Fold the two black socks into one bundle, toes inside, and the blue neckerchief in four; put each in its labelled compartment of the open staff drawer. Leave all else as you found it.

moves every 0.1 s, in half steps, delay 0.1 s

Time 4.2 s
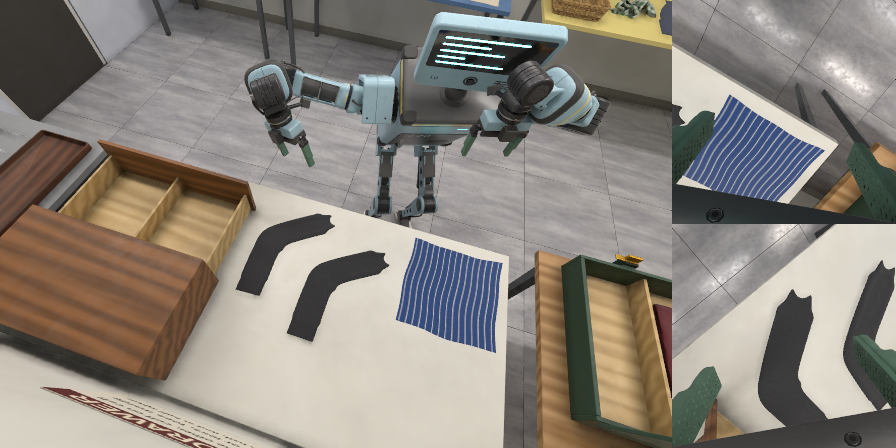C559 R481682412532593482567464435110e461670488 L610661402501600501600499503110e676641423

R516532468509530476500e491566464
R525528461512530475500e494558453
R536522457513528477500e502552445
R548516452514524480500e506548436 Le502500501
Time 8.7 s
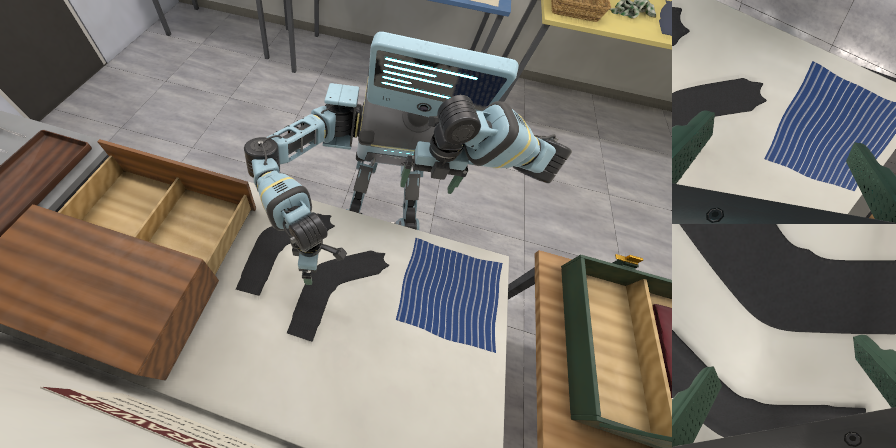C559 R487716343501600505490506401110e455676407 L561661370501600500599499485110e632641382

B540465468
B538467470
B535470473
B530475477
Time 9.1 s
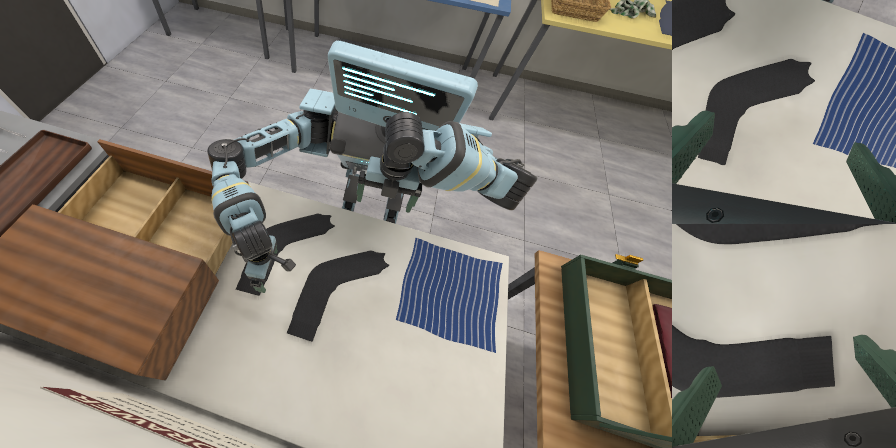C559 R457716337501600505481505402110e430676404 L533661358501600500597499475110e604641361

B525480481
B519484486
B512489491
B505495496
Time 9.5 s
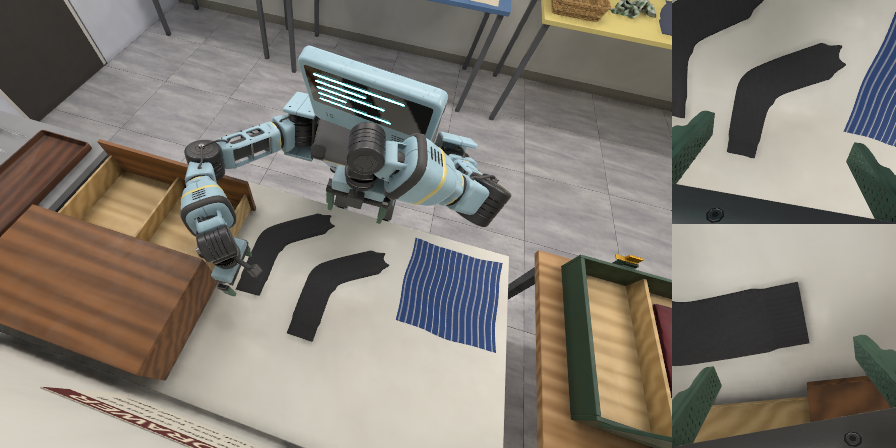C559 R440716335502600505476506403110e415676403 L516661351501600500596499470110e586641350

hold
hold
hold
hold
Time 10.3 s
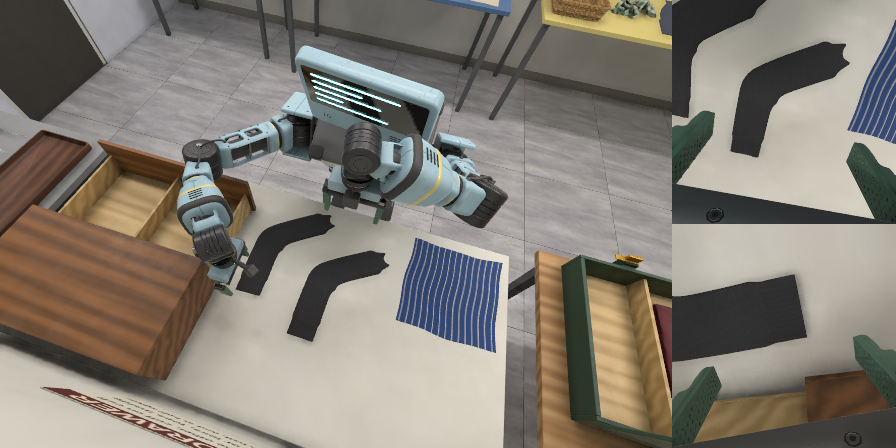C559 R439716335501600505475505403110e413676404 L515661352501600501596500471109e584641349

R498558486500500500460 L446562561529450500500
R498554486500500500460 L449580569530448503483
R500552487500500500465 L466598566522458504500e506540474
R499550488 L485606555513474504495e517540473
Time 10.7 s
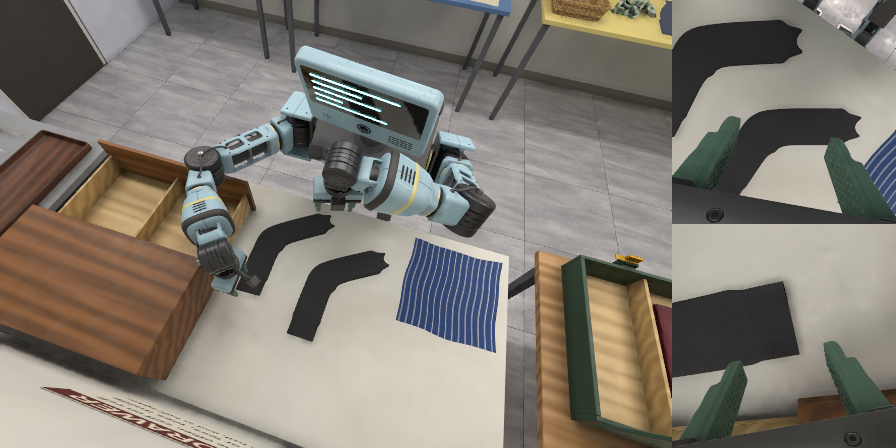C559 R439728332501600506475506403057e413681402 L505676365496598520600502507071e579647347

R499532493 L494612548509484504500e516546472
L495614547507486503496e512546475
R500500500 L497612547507486503500e503546479
L497612547507488503496e498548481
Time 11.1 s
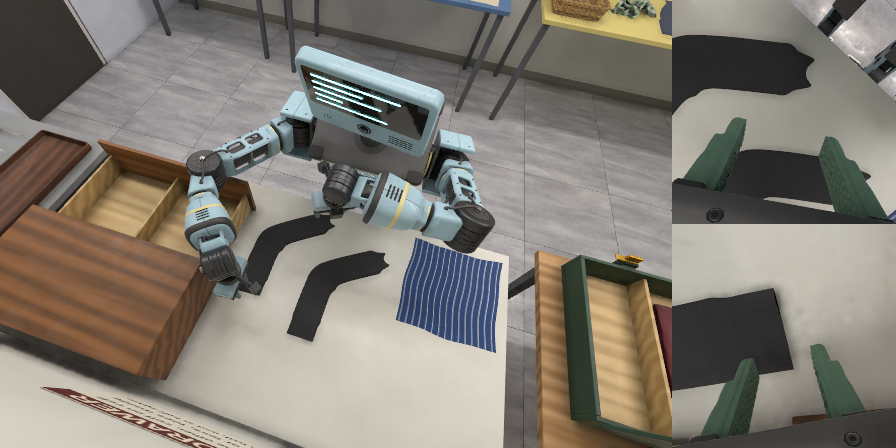C559 R438734330501600506475506403044e414684401 L503700376491596525598504521062e582656341

L496612545507488503500e494548484
L496610545507486503496e491546487
L495602542507488503500e487544489
L496584536505490503500
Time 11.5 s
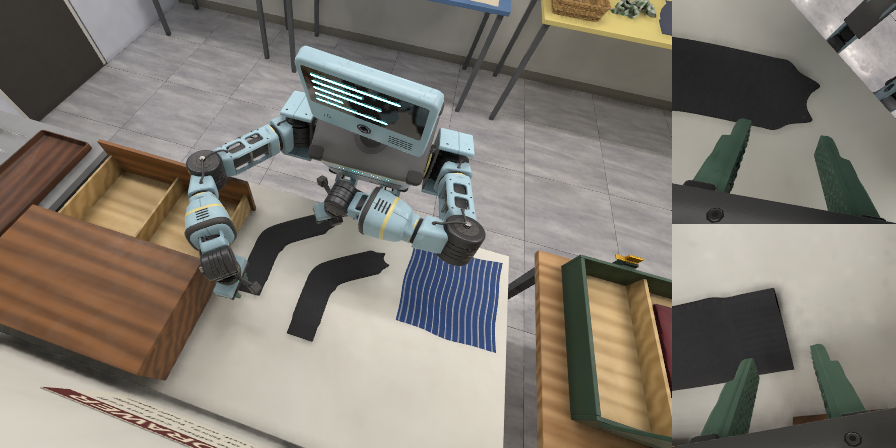C559 R438734331502600505475506403044e414684401 L503724386486595529595505530054e581666338

L499550521504494502500
L499514506
hold
hold
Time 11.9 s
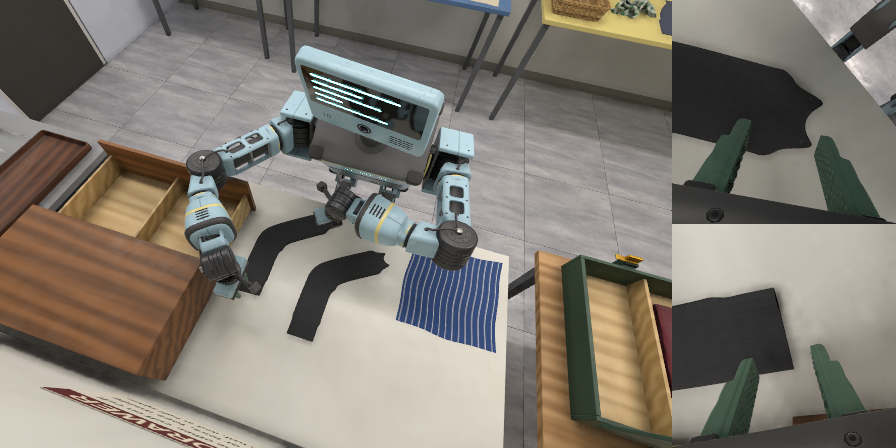C559 R438734331502600505475506403044e414684401 L502733390484594531594505534054e579672337

R510514507 L503516512
R519528511 L504534524
R516538512 L504544524
R510538507 L505544513
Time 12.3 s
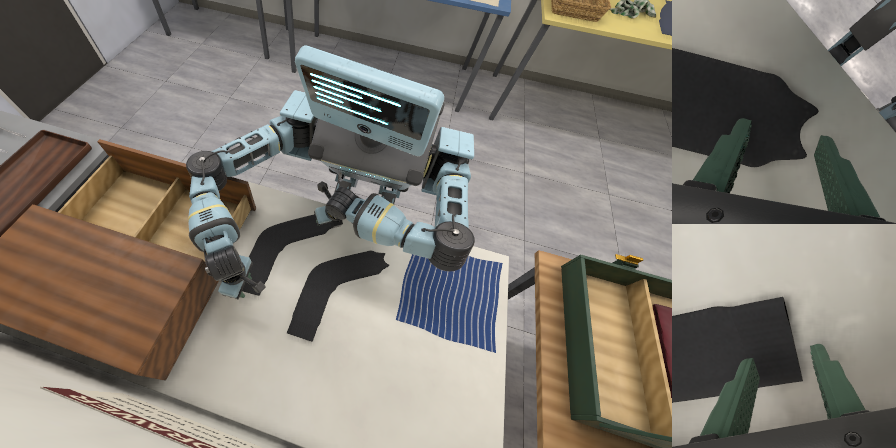C559 R441738332502600506475506403044e413685401 L503738393484594531594505534054e578673337

R505530503 L502532505
R502516501 L499518502
R502514501500500500500
hold
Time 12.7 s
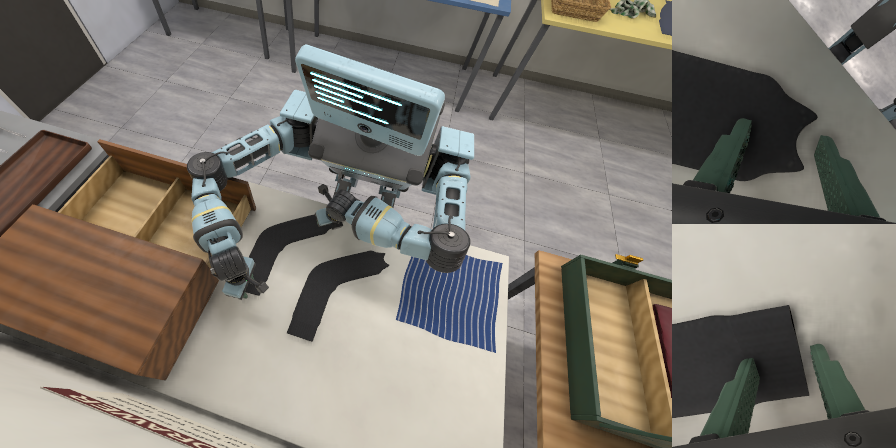C559 R442741333501600504475504403044e413688402 L503742394484594531594505534053e576676336

R502514501
hold
R502514501503500499489 L497510501499500502487
R502510505e500494500 L494508499
R502506510503498499482e497496501 L487504496501500503477
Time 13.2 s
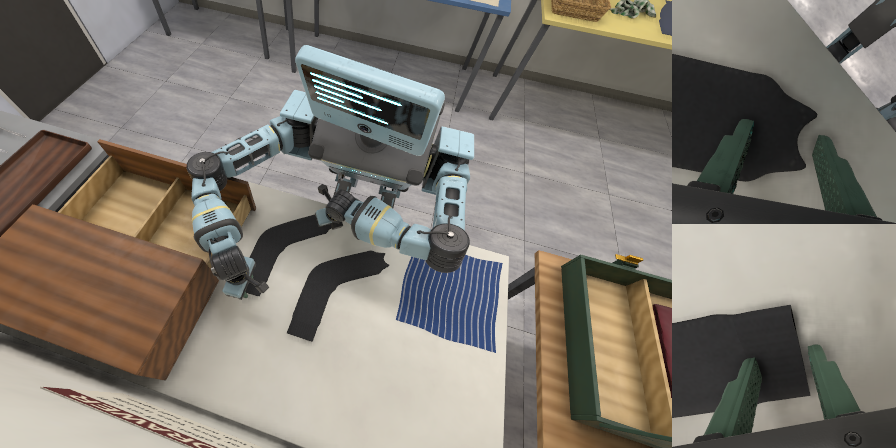C559 R442741333501600504475504403034e413688402 L504742394486594531594503533043e576676337

R500504509503498499500e496500505 L480504495e494500504
R500504509503500499490e497500505 L485504495499500502490e491496500
R502504510 L487504496499500502490
R502506510500500500494 L488504497500500500491
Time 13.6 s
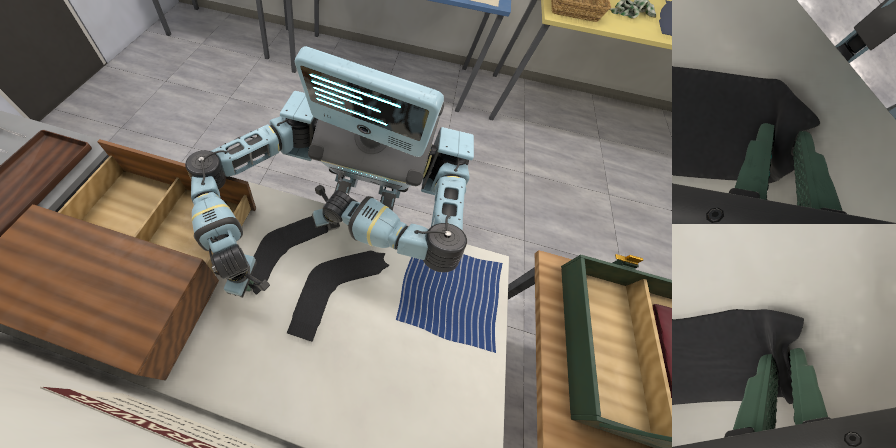C559 R442741335501600505475505403013e412687403 L501742393484594531594505533017e575676337

R502504510500500500494 L489504495500498500491
R500506509 L489504495
L493504497500500500495
hold
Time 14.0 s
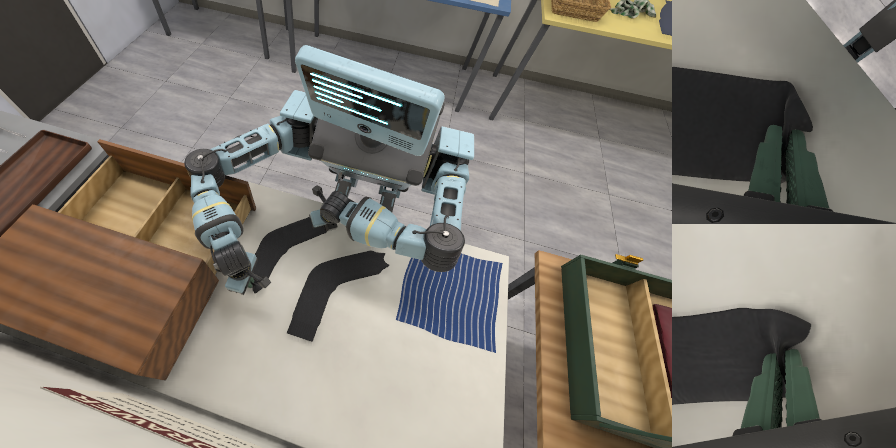C559 R443741337501600505475505403006e411687404 L499742392484594531594505534003e574676337

L498504499
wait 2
R504476497 L504476495
R510446494501500498500 L509446491
R514422489497500496500 L514424489
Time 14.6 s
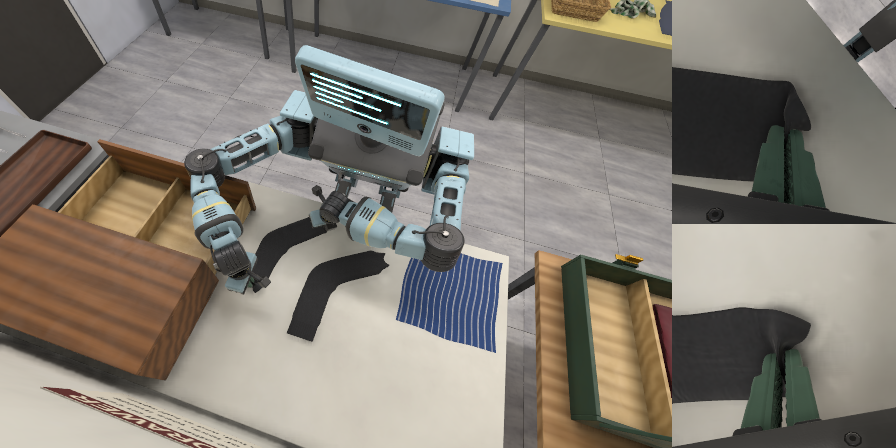C559 R443740336501600505475505403005e411686404 L499740392484594531594505534003e574675337

R519416487496502494500 L522416486501502498500
R532420480496502489500 L535422477501504498500e545462499
R548432470495502487500 L550434466501504498500
R562448463492504480500 L566450456502506496500
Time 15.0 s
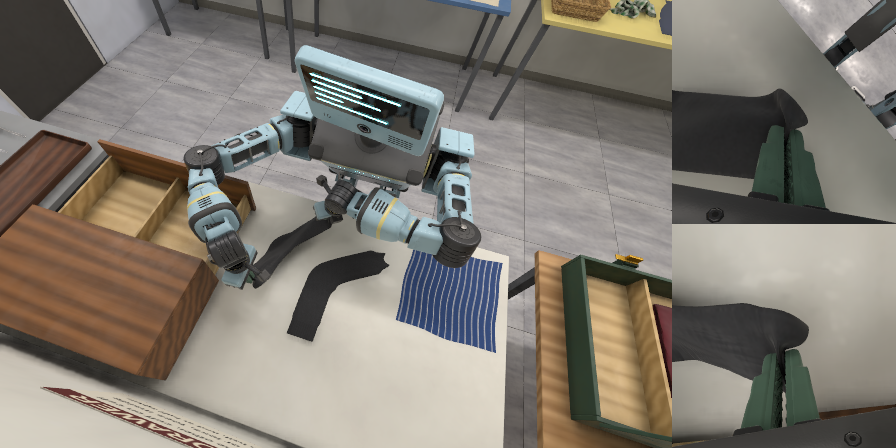C559 R448723334506600503475504403005e414680402 L503724389485594531594505533003e581668337

R571462459489506477500e522488477 L577464451500506496500
R574472458488506474500e523494475 L581476448500506496500
R574474456488506474500e523500475 L581480448500508496500
R566492456490506480500 L570496452502506496500e572510502
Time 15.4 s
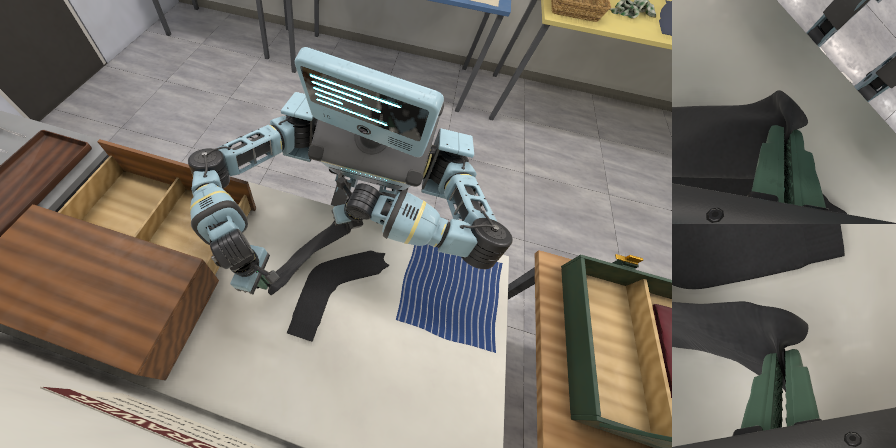C559 R462713325522597495472502404005e419678396 L519715378488594532596503529003e599667336

R555512460493504488500e527514471 L559514455502504496500
R545528462496502494500e529522472 L546530460
R537548465e533524467 L539546461
R533544463 L533544463
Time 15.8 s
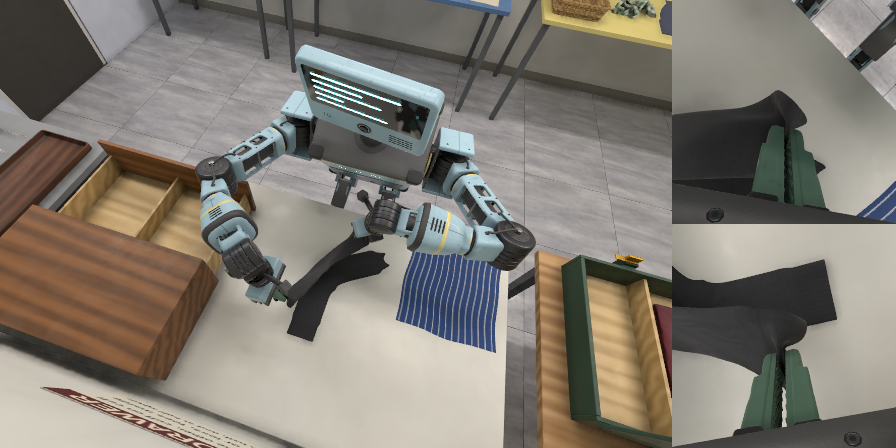C559 R475715316532594490469500405005e425680390 L532717369491594533597500525003e613671336

R531544464 L533544465
R529548467 L529546467
R526550473 L525548470498500499500
R521550479 L520550476
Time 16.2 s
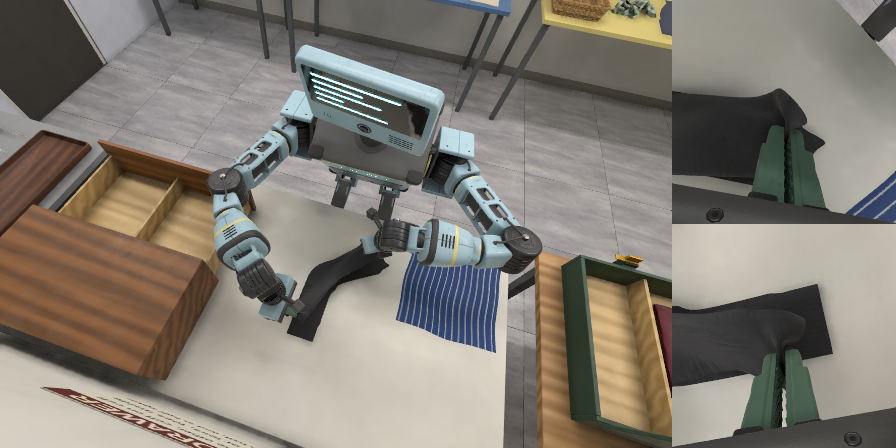C559 R482724309532594490469500405005e433684384 L539727361491594534597500526003e622677337

R515548483 L515550483
R511548487 L511548487
R510544489 L510542489e508516502
R504526495 L505524494
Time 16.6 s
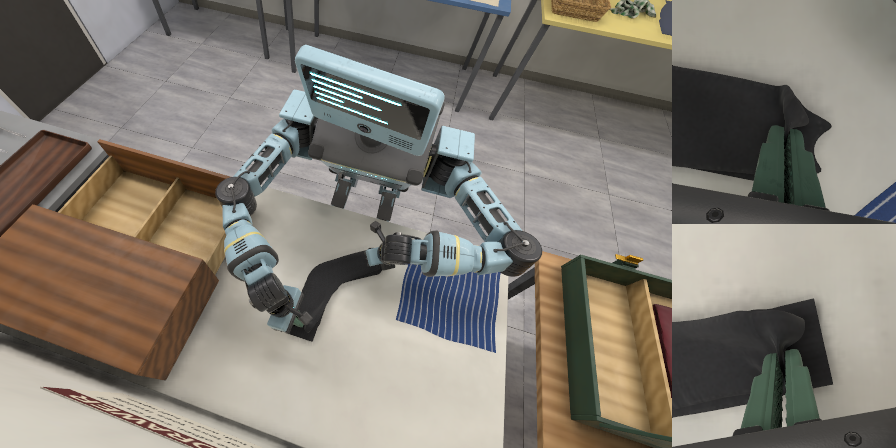C559 R485735305532594490469500405005e437690381 L543738357491594533597500525003e625684337

R501508498 L501508498
hold
hold
R497500492500500500513 L510500503499500502515
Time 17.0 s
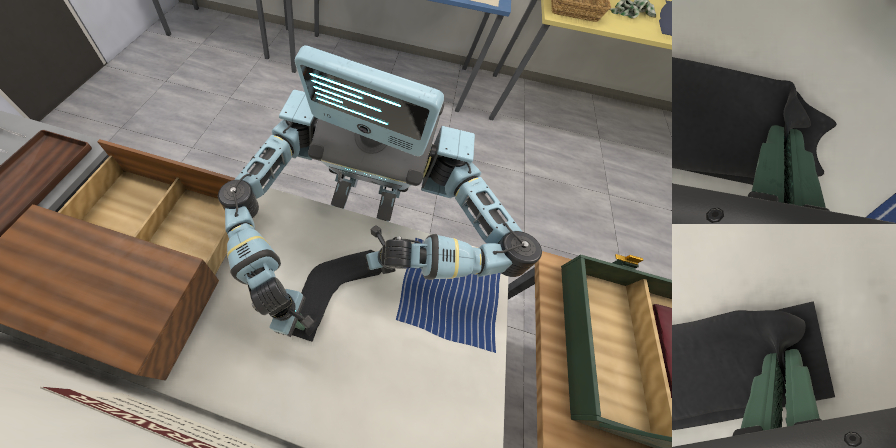C559 R486738304532594489469500405005e438692380 L544741356491594533597500526003e626684337

R494500484500500500530 L517500506500498504534
R496500480 L522500506499498506500
R495500482500500500519 L522500506499498506530
R495490487 L522500506497498505500
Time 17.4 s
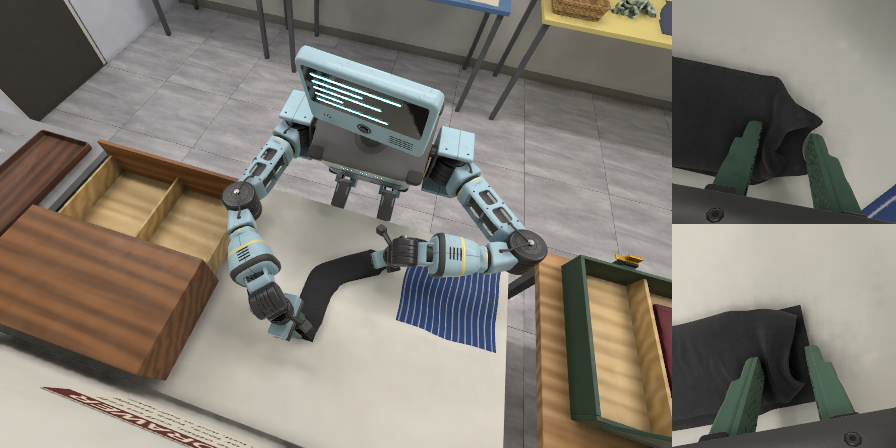C559 R485738300532594489469500405042e441692379 L547741357488594532596504526044e630685339

R496474494e506480496 L520500505497498505500
R496444503e497464501 L512504503
R491422514501498503506 L504508500
R464416538503488508500 L500508500
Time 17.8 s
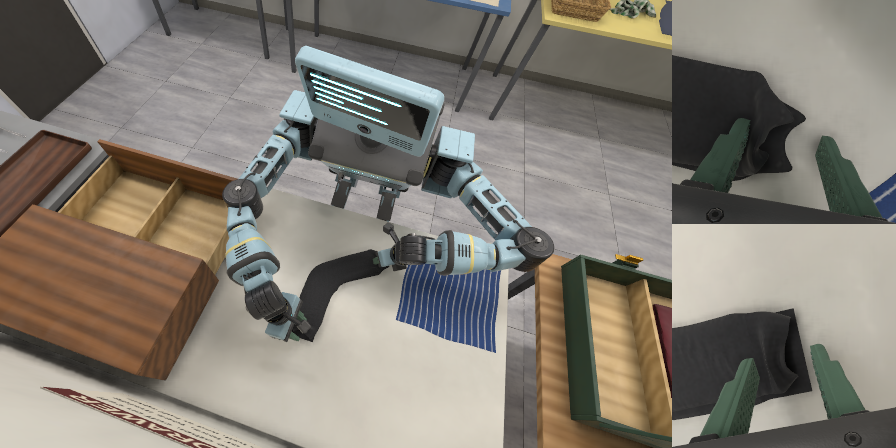C559 R484730300532594489469500405050e442688378 L550741358484594531596507527056e636686342

R435422562504480515508 L498506499500500500486
R414430576506474520500 L494506499
R406436586506472525507e434454550 L488504497500498500481
R402440588503470526500e434452559 L484504497
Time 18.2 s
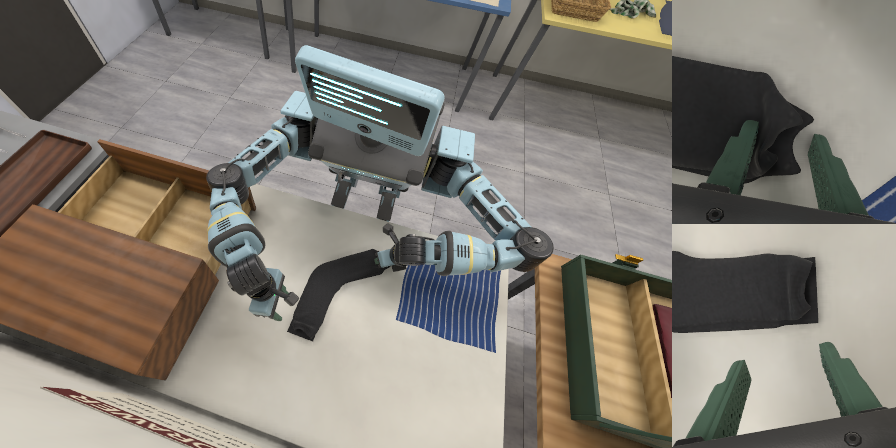C559 R470714314521598496484500401064e433679384 L550742358485594531596507527036e636686341

R403442591503470526508 L486504498502500501485
R412446600501468525500 L486504498
R426452608501466525508e435470584 L486504498501500498493
R440460620499464524500e437470594 L486504498501500498493
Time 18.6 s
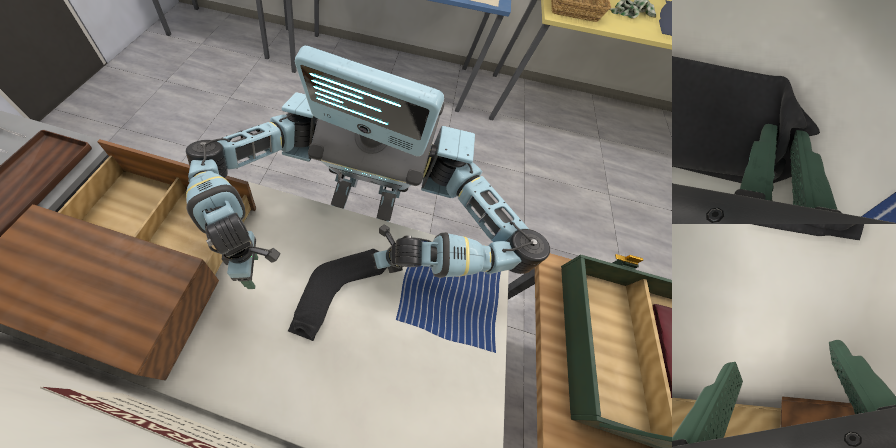C559 R451702334503600499507499400079e418670398 L547742357484594531596507528008e634687340

R455470627498464523508e441480600 L487506498
R467478633496464522500
R475480635495466520508 L496506498
R479482636495466520500
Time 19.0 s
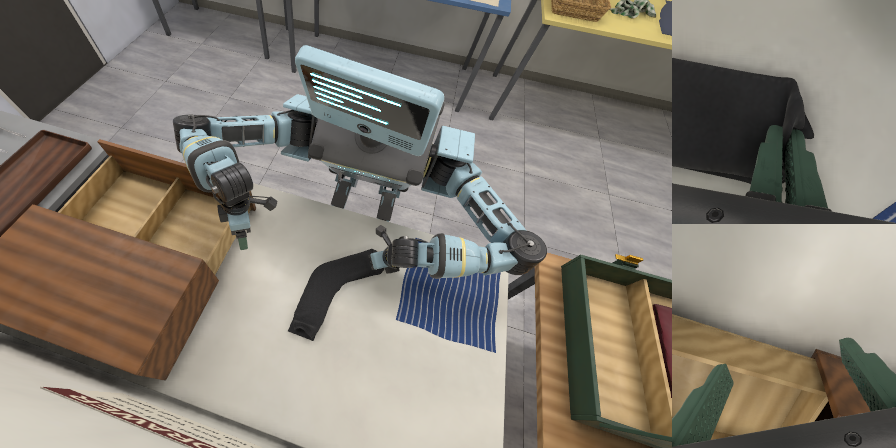C559 R442696361486599494532499405095e406666419 L545742356484594531596507528005e631686339

R479482636493464519508
R482482635491464518500
R481482631491466518505e480522621
R484484617493470514500e492516618
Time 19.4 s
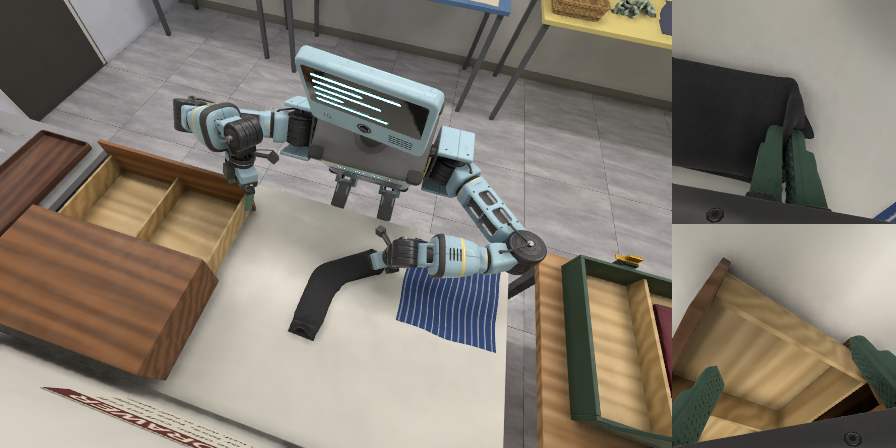C559 R437692390476595482556499417110e398670443 L545742356484594532596507528005e631686339

R489490592493476510500e499520604
R495496553496486505500
hold
hold
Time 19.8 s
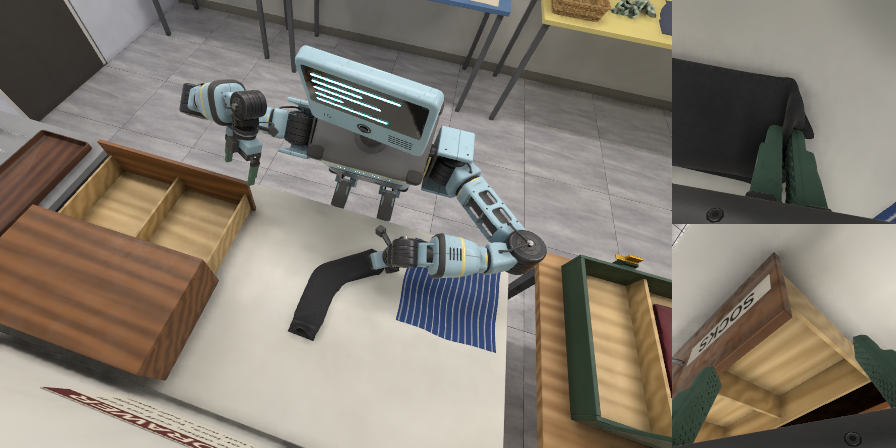C559 R435690406472593474567499426110e397674464 L545742356484594531596507528005e631687339

R499500497502500501500
L498502499
L493480497498498499500
L485452490500494500500e490472497
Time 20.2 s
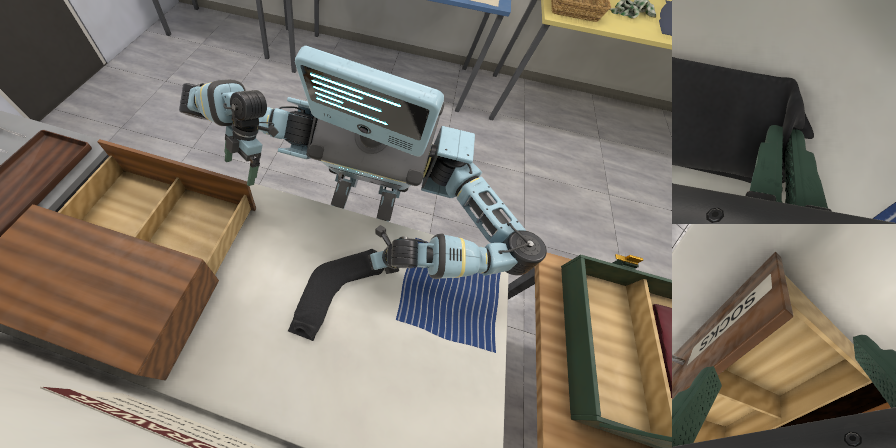C559 R435690406472593475567500426110e397674463 L545741356484594531596507528005e631687339

L474428481501488498500e480460495
L465418472501484498500e468454493
L453422464501480498500
L443432457501476498500
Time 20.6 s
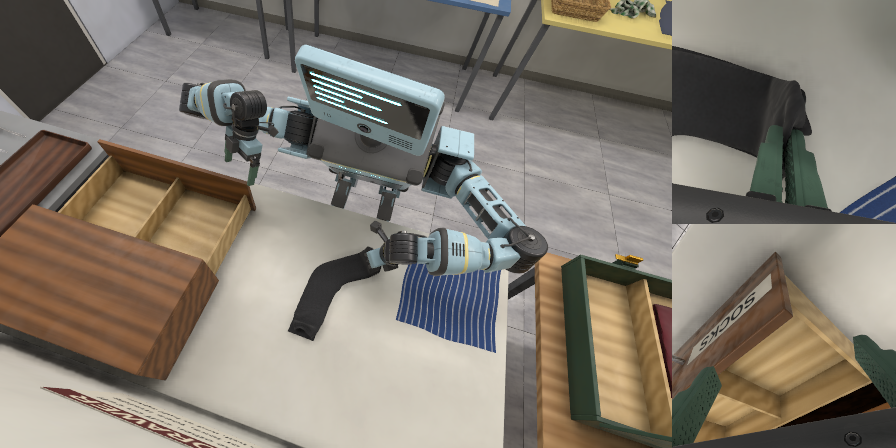C559 R435690406472593475567500426110e397674464 L538726351482594530593506537005e626679338

L433446450501472498500
L428456446501470498500
L424470441501468498500e435476493
L423482439501466498500e429480495
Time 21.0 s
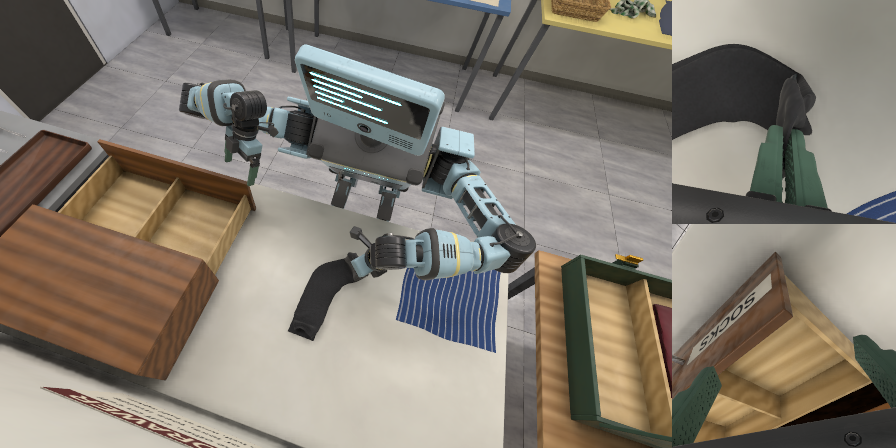C559 R435691406472593475567500426110e397673464 L524715340478594527583504556005e614673336

L421494438501466498500e427490496
L421508438503466499500e426498498
L422526440502466501500
L426540442500468500500
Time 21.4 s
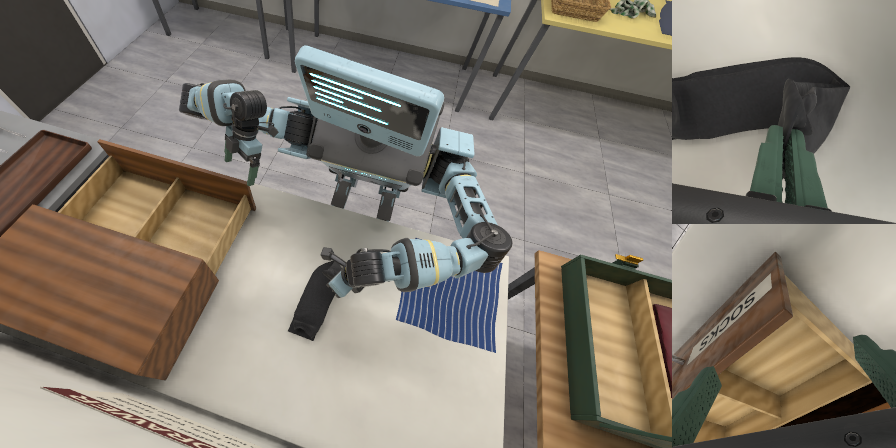C559 R435690406472593475567500426110e397674463 L507715327473594522566501575005e598670335

L438552450501472498500
L449558458500478500500
L462564468500484500500
L473562478500488500500
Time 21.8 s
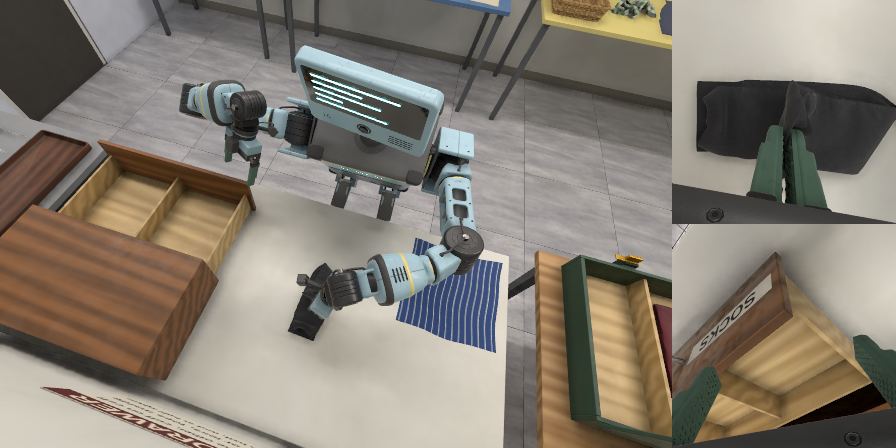C559 R435690406472593475567500426110e397674463 L494725317471594518551500586005e584675335

L481558484500490500500
L487552489
L492530494
L497510496500498500500
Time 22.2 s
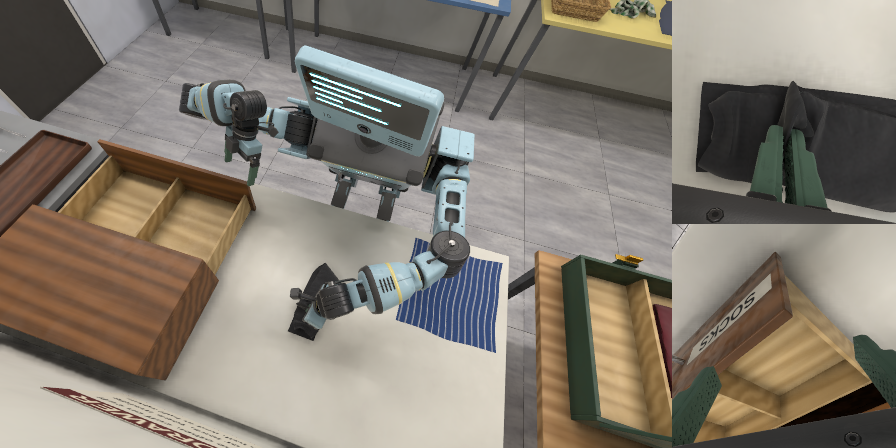C559 R435690406472593475567500426110e397674463 L490737314470594516546499589005e579682335

L501500498
hold
hold
hold
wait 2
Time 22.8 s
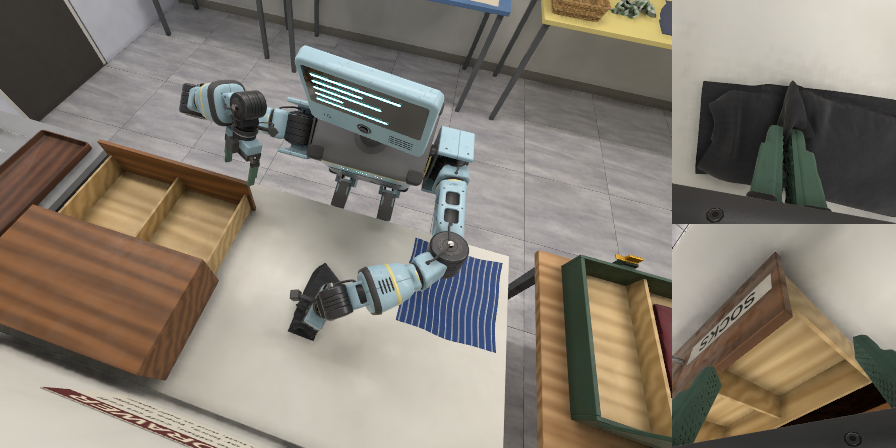C559 R435690406472593475567500426110e397674463 L490738314470594516546499589005e578683335

L498498499500500500508
L499498497500500500521
L497498496
L499494497500500500506
L500478500
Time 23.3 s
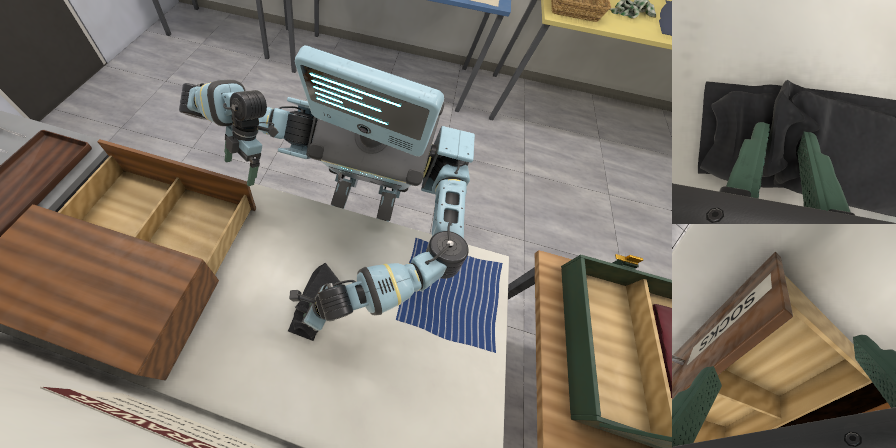C559 R435690406472593475567500426110e397674463 L490737313470594516546500589026e578682335

L504458506497500501507
L510444520
L517442535497502501507
L528466558496506503500e552466494
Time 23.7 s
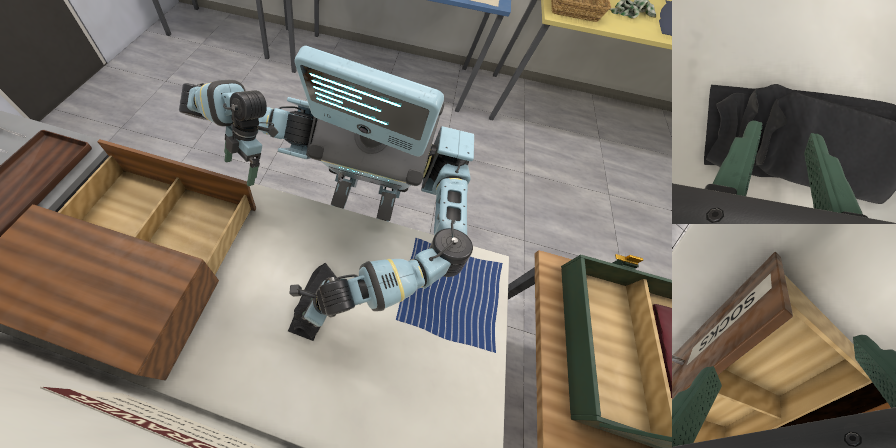C559 R435691406472593475567500426110e397674463 L491729315469594515546501589037e580678335

L541498577494508504507e571476494
L547516587494508504500e571488494
L547522587494508504505e565490498
L541518577494506504500e551492500
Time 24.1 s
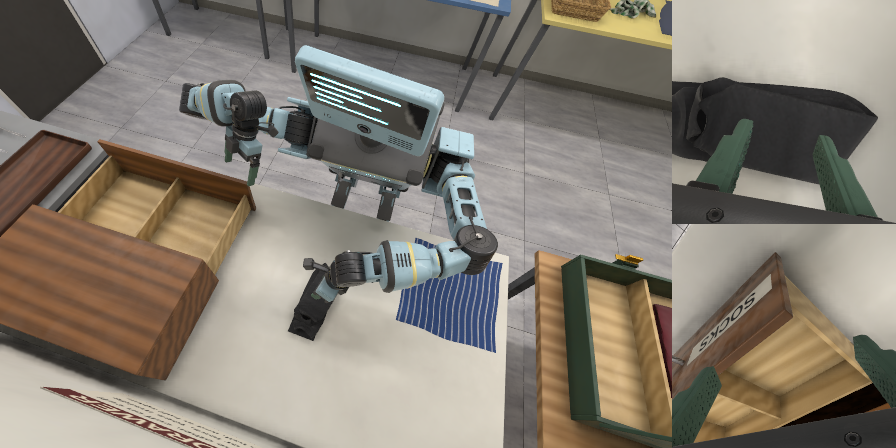C559 R435691406472593475567500426110e397674463 L499727330468594512550506587051e593673334

L533516565496506503500e539494501
L519510538499504502500e520500501
L506504512
hold
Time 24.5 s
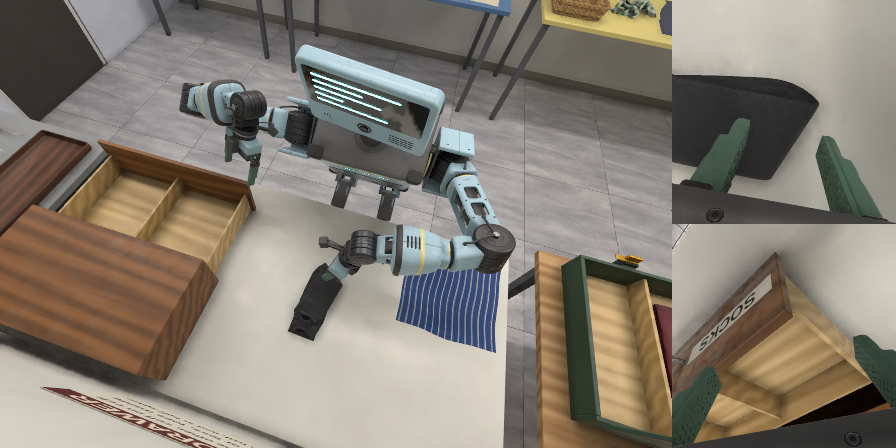C559 R435691406472593475567500426110e397674464 L506730343466593510553510584056e601671334

hold
L493520505
L488542512
L488552512
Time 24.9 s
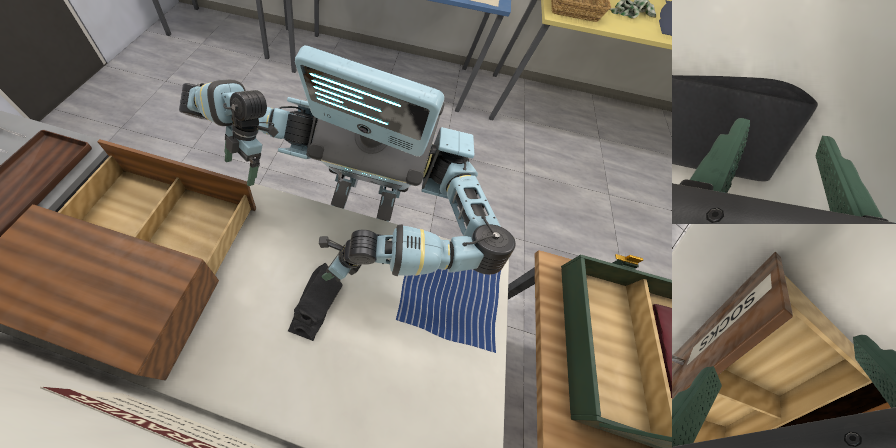C559 R435690406472593475567500426110e397674463 L505731344466593510553510584056e601672334

L490548506
L496534503
L498516499500500500486
L499506497
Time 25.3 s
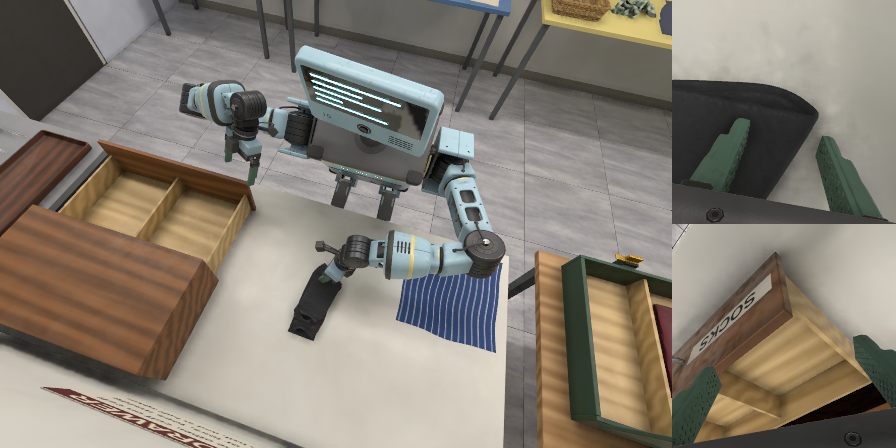C559 R435690406472593475567500426110e397674463 L503741346466593511553510584056e598677333

L496504494503500499480
L496504494504502497500
L496504494504502497490
L495504493504502497490
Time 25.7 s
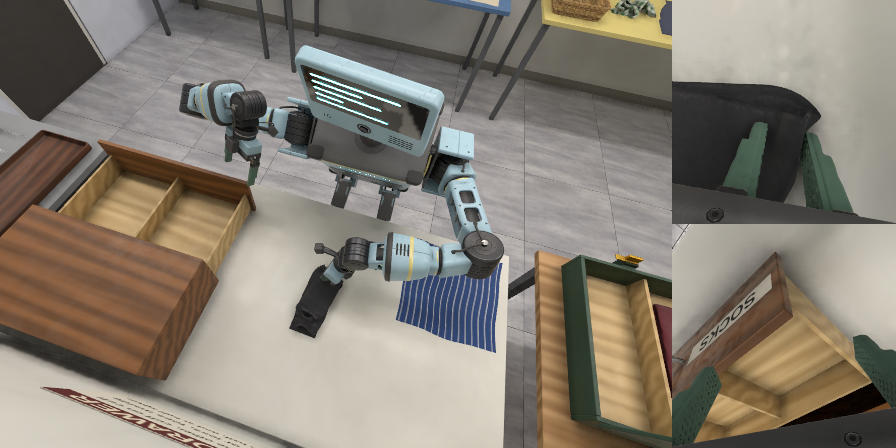C559 R435690406472593475567500426110e397674463 L502741345466593512553509584028e597678333

L496504494504502497490
L495504491504500497491
L495504491504500497494
L498504495502500496494
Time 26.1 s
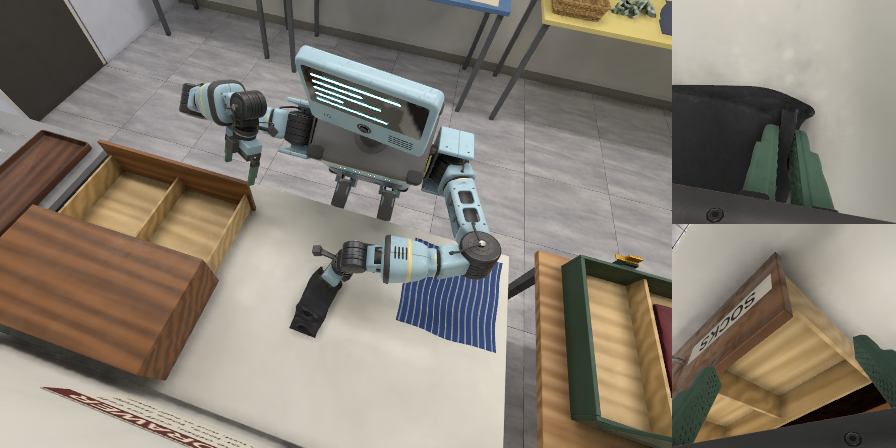C559 R435690406472593475567500426110e397674463 L501741343468594514554506584011e596679333

L499506497501500498495
hold
hold
hold
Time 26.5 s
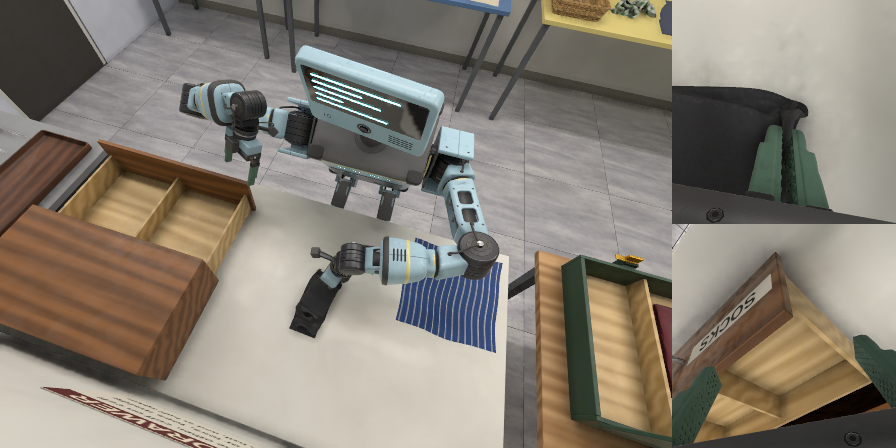C559 R435690406472593475567500426110e397674463 L501741343468594515554505584006e595679333

hold
L500482491504500497500
L500458482504498495500
L495440473504494495500e494468504
L491434467505490498500e486466506
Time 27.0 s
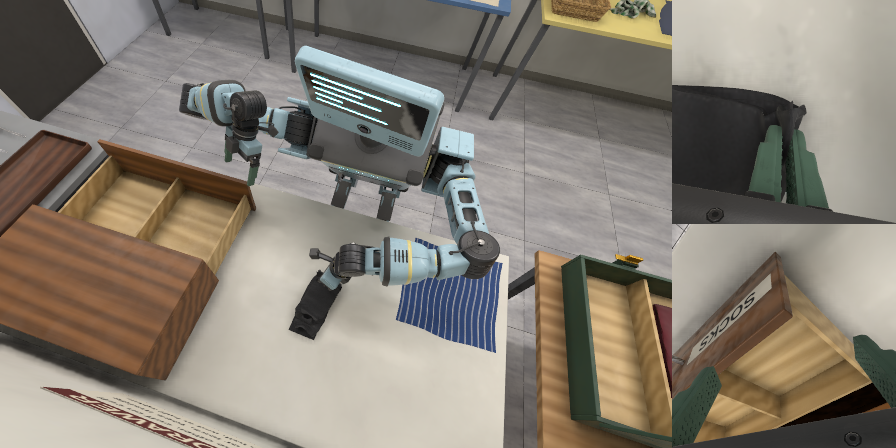C559 R435691406472593475567500426110e397674463 L501735340470594517553502584006e595678333

L484436455505488498500
L477446442506488501500
L470462432508488502500
L469480425509488500500
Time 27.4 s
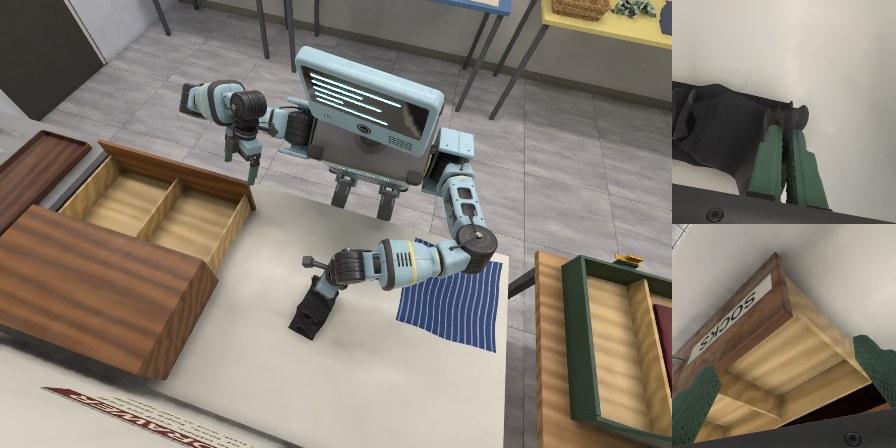C559 R435690406472593475567500426110e397674463 L497723329469593518546498589006e591672334

L468502424510488498500
L468520427508490497500
L475536441507492499500
L481544456505494498500
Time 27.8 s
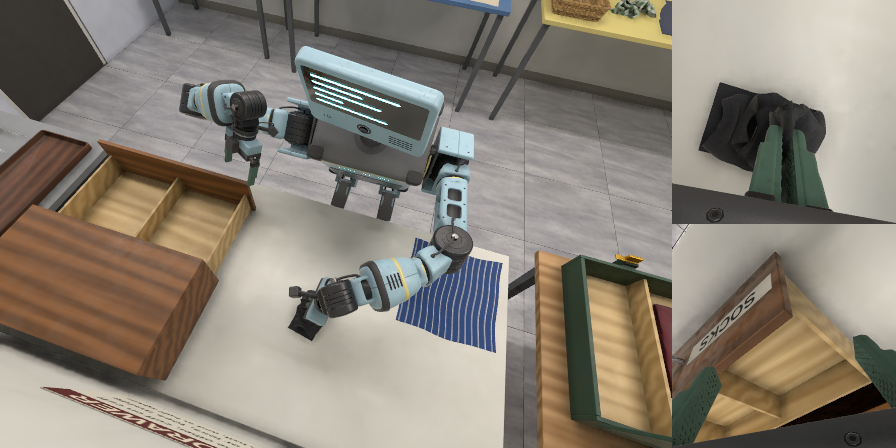C559 R435690406472593475567500426110e397674463 L490724314469592523539491591006e578676336

L486546464504494497500
L489542472504496497500
L494526484
hold
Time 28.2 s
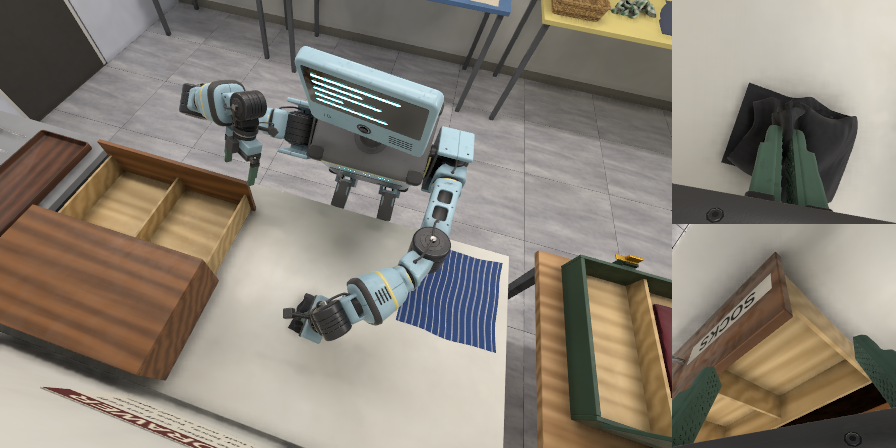C559 R435690406472593475567500426110e397674463 L487733307469592525536487592006e567683338

hold
hold
hold
L498500495496498503510
L495500487495496506518
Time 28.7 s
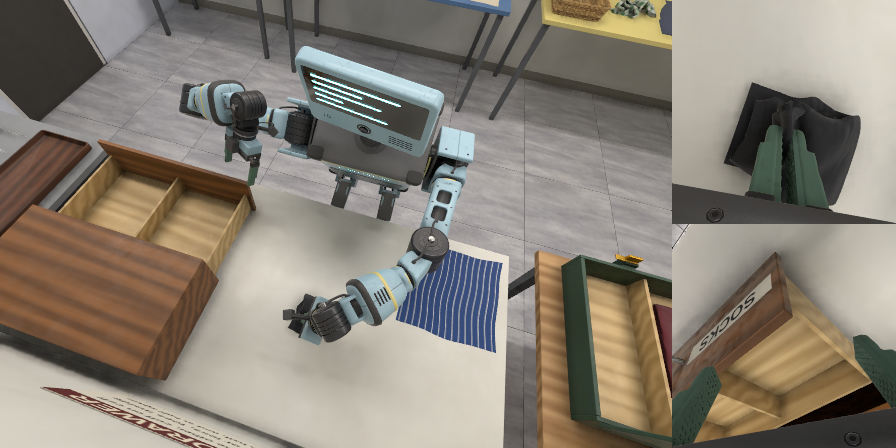C559 R435690406472593475567500426110e397674463 L487733307469592525536487592006e567684339

L493500481494496508500
L494498480494496508503
L495488473490496511500
R503500495500496500494 L499476471489500510506
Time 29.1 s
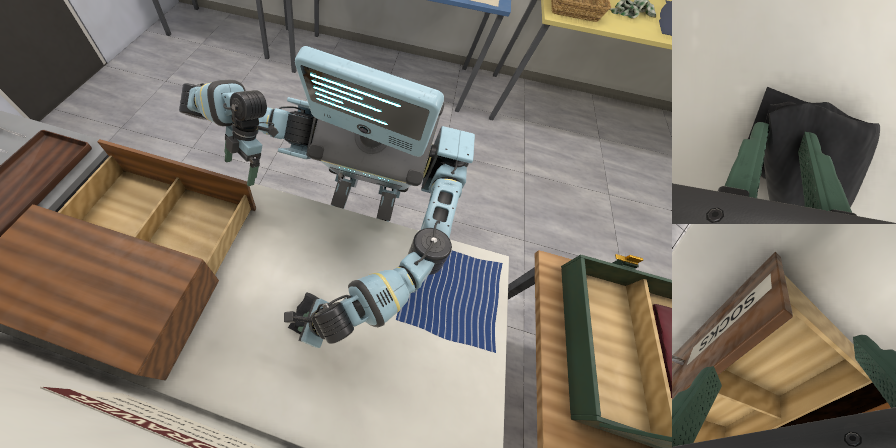C559 R435690406472593475567500426110e397674463 L486733303464591520534493594027e568684338

R514506471504470497500 L515454483491510505500
R528512442507442495491e495506464 L534436499494520499504
R537518422509424495500e495510442 L560436518496526494500
R543522414511414496492 L582450533495526491500
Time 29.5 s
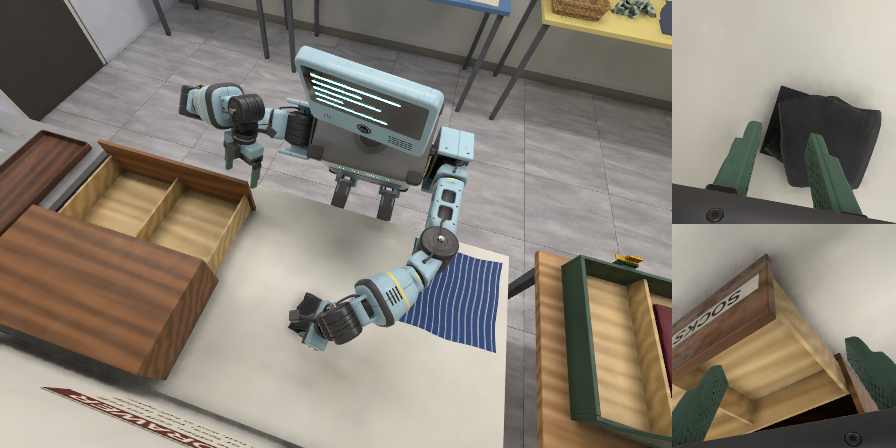C559 R438692400480594472581500442096e396674460 L489724300461591516540501592037e572679337

R547522421510414498500 L595472543494522490500e604468483
R547524429510416498492 L602488551494520490500e612474489
R553530441509416500500 L608498556494518488500e610476497
R562536450510412503493 L612500558494518488503
